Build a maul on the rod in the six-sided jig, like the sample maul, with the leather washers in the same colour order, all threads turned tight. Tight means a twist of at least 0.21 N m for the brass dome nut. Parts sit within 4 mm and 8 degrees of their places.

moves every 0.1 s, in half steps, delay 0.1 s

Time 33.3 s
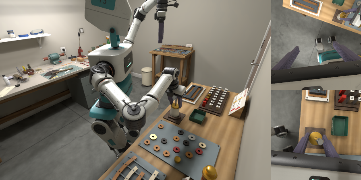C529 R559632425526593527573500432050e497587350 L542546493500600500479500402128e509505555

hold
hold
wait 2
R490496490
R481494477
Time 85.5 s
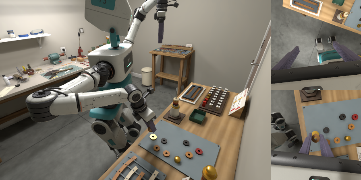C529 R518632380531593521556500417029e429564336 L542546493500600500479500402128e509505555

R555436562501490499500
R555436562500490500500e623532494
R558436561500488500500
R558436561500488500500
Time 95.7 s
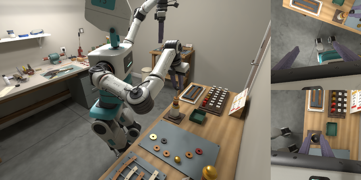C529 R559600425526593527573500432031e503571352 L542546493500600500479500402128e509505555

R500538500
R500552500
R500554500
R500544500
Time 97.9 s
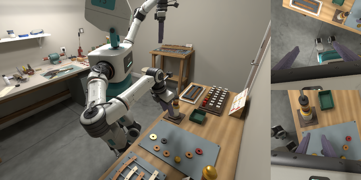C529 R540624395533593519549500413042e463578334 L542546493500600500479500402128e509505555

R456538418500530500500
R457538420499530501500
R459540421499530501500
R460542428500526500500
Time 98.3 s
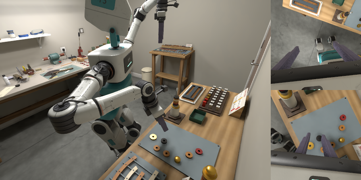C529 R530633377536593510527500404042e440570333 L542546493500600500479500402128e509505555

R465542438500522500500
R477536460
R489528479500504500500
R497514492
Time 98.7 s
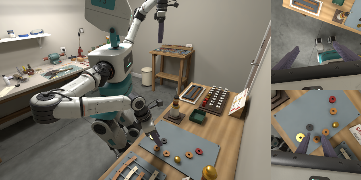C529 R523641364538593505512500401042e429563336 L542546493500600500479500402128e509505555

hold
hold
hold
hold
R499512499
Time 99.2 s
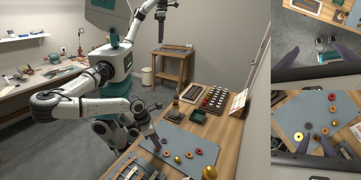C529 R523643363538593504511500401042e428563336 L542546493500600500479500402128e509505555

R499524499
R499530499
R499530499
R500522500
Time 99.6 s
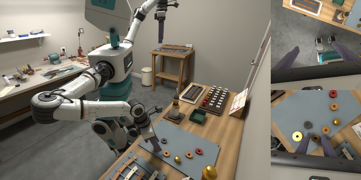C529 R523648362538593505511500401042e429563336 L542546493500600500479500402128e509505555

R500514500
hold
hold
R500500500499500501460
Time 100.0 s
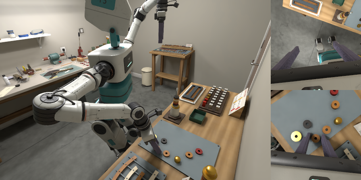C529 R523651362538593504511500401042e430564335 L542546493500600500479500402128e509505555

R500500500499500501460
R501500501500500500460
R500500500
hold
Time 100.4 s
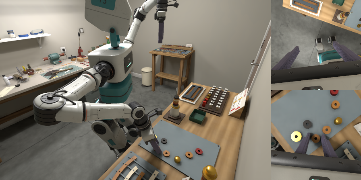C529 R523651362537593504511500401033e431564335 L542546493500600500479500402128e509505555

R500500500500500500490
R500500500500500500490
R500500500500500500490
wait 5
R500486500
R501468501
R506444511500496500500
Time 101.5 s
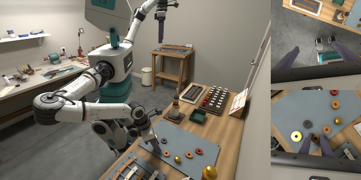C529 R523650362537593504511500401031e430564335 L542546493500600500479500402128e509505555

R515426525500490500500
R526424546500482500500
R536430564500476500500
R541434571500472500500
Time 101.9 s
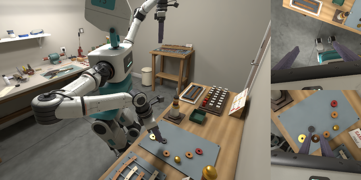C529 R526635368537593507518500402031e432565335 L542546493500600500479500402128e509505555

R542436572501470501500e589538487
R542436572501470501500e597528492
R544438573500472500500
R542438572500472500500
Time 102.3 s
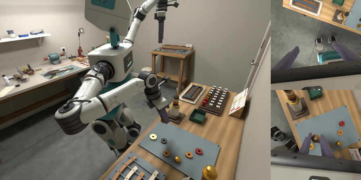C529 R535621384534593515540500408031e451573332 L542546493500600500479500402128e509505555

R542436572501472499500
R542436572501472499500
R541438573500472500500
R543440575500472500500
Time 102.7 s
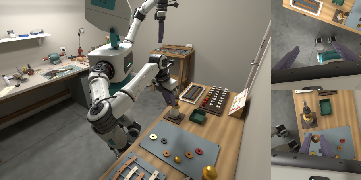C529 R544607400530593522558500419031e475575336 L542546493500600500479500402128e509505555

R544446576501474499500
R547464576501482499500
R544484573500492497500
R535498557500498497500
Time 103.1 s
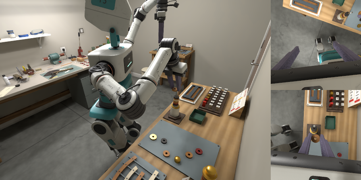C529 R554595416525593527573501431031e497571347 L542546493500600500479500402128e509505555

R521504536
R510512515
R502520504
R500522500
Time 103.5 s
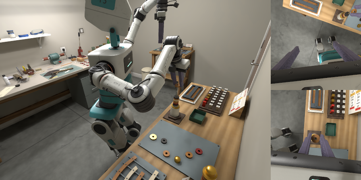C529 R559597425526593527573500432031e504571353 L542546493500600500479500402128e509505555

R500520500
R500512500
hold
hold
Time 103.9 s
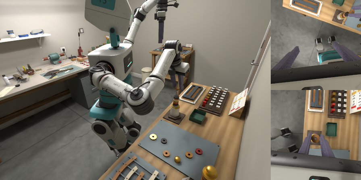C529 R559600425526593527573500432031e503572352 L542546493500600500479500402128e509505555

R500514500
R500530500e490510490
R500548500
R500556500
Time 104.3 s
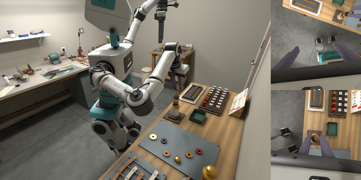C529 R559603425526593527573500432031e502573352 L542546493500600500479500402128e509505555

R500548500
R500530500500500500511
R500514500
hold
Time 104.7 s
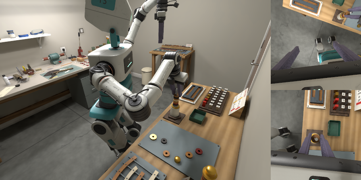C529 R559614425526593527573500432031e500578350 L542546493500600500479500402128e509505555

hold
hold
hold
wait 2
R491496489
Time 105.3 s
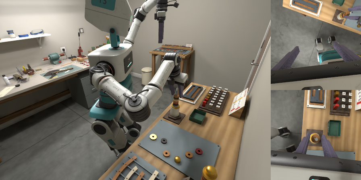C529 R559614425526593527573500432042e500578350 L542546493500600500479500402128e509505555

R481494477
R471494457
R471500437500502500500
R483516421501506501500
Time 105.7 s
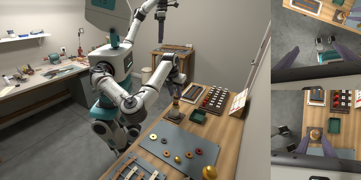C529 R554613418526593527573499432042e491578344 L542546493500600500479500402128e509505555

R498532411501510501500
R508538406499512501500
R510540403499512501500
R512542405500512500500
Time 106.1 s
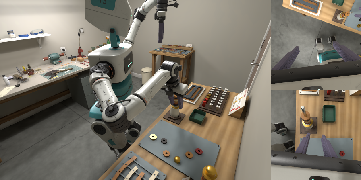C529 R554618401527593526568500427042e480580339 L542546493500600500479500402128e509505555

R509542405499514499500
R509540405499514499500
R509540405500512500500
R509542405499512501500
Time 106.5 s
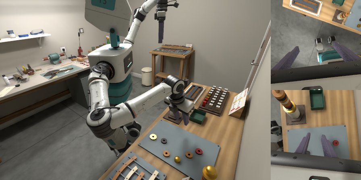C529 R556627380530593523561500421042e468581335 L542546493500600500479500402128e509505555

R511542406497512500500e477494495
R509542413499510499500
R507542425500510500500
R502540450500506500500
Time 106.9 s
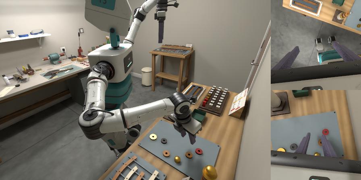C529 R558638358531593520554500416042e463581334 L542546493500600500479500402128e509505555

R502530474
R501516490
hold
hold
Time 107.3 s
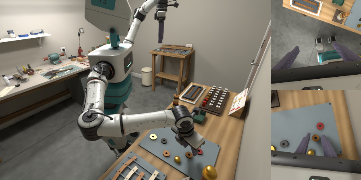C529 R559643352532593520552500415042e462582334 L542546493500600500479500402128e509505555

hold
R500510500
R501522501
R501530501
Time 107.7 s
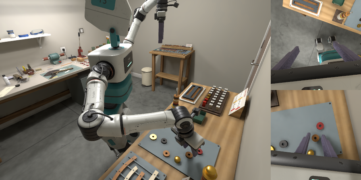C529 R559645352532593520552500415042e462582334 L542546493500600500479500402128e509505555

R500530500
R500522500
R500514500
R500506500
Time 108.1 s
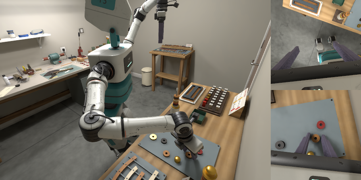C529 R559650352532593520552500415042e462583334 L542546493500600500479500402128e509505555

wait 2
R500500500500500500460
R500500500500500500460
R500500500500500500460
hold
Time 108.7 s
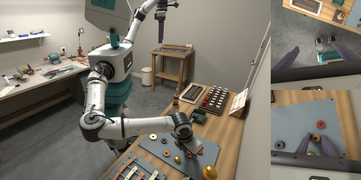C529 R559651352532593520552500415042e462584334 L542546493500600500479500402128e509505555

R500500500500500500461
hold
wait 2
R500486500
R500468503
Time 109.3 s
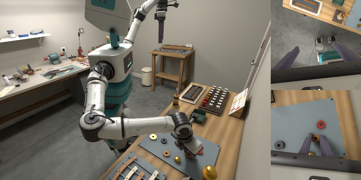C529 R559651352532593520552500415030e462584334 L542546493500600500479500402128e509505555

R501444514
R501426528500496500500
R500422550500492500500
R500430571500490500500
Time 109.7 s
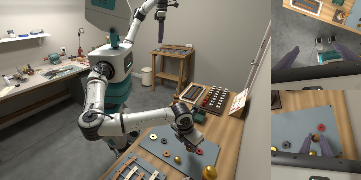C529 R559637357532593520554500416029e463580334 L542546493500600500479500402128e509505555

R500434582500490500500
R500436585501488501500
R500436585501488501500
R499436584501488501500
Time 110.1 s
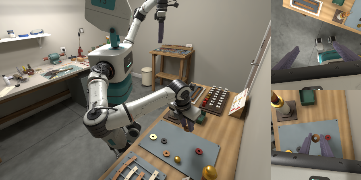C529 R559624372531593522560500420029e469579335 L542546493500600500479500402128e509505555

R499436584500488500500
R499438584500488500500
R500436585500488500500e560476523
R502436583501490501500e562472527
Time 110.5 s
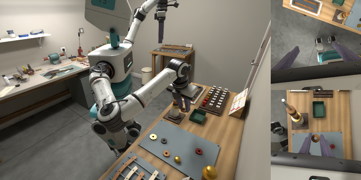C529 R559610391528593524566499425029e480577339 L542546493500600500479500402128e509505555

R500440585501490501500e565472533
R501446588500490500500 Le497498500
R501464588501492499500
R499484586
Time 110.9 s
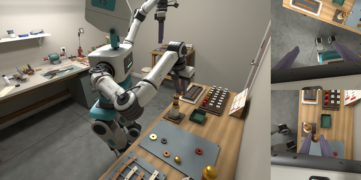C529 R559597410526593526572500431029e494570346 L542546493500600500479500402128e509505555

R500500565
R502504542
R501512520
R500520506
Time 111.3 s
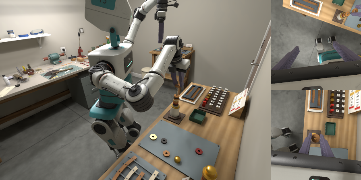C529 R559596425526593528573500432029e503568352 L542546493500600500479500402128e509504555

R499522499
R499520499
hold
R501504499
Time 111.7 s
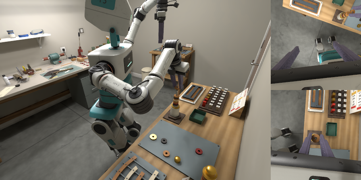C529 R559600425526593528573500432029e502570352 L542546493500600500479500402128e509504555

hold
R500500500
R500502500
R500512500
R500524500
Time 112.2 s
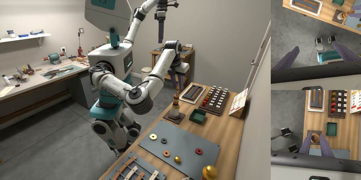C529 R559601425526593528573500432029e502571351 L542546493500600500479500402128e509504555

R500540500
R500548500
R500540500
R500524500500500500512
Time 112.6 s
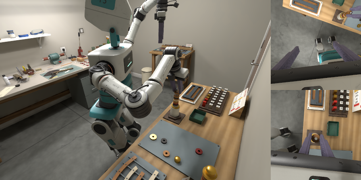C529 R559609425526593528573500432029e500576350 L542546493500600500479500402128e509504555

R500512500
hold
hold
hold
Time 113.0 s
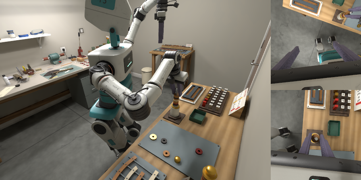C529 R559612425526593528573500432040e500576350 L542546493500600500479500402128e509504555

hold
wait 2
R491496492
R482494478
R474496457
